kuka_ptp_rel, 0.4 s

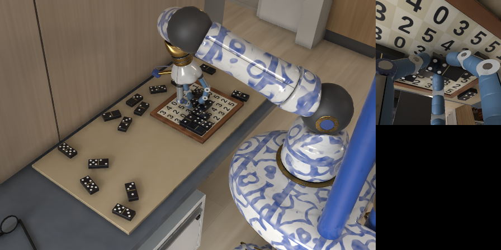R joints -27 64 -55 98 46 57 45, 488 -125 42, -20 -14 -97, 3 -99 14, 27, tips 0 -21 146, 18 10 147, -20 11 146. Torso joints 527. Base. Camera -147 835 995, 41 -61 -68, -80 -60 5

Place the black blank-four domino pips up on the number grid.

PTP_REL {A1 0.17, A2 0.19, A3 0.25, A4 0.02, A5 0.14, A6 -0.17, A7 -0.08}
GRIP(12.7)
SET_thumb({thumb_x 0.0, thumb_y -1.3, thumb_z 0.7})
SET_index({index_x 3.1, index_y 2.0, index_z 2.2})
SET_middle({middle_x -3.2, middle_y 1.1, middle_z 1.3})
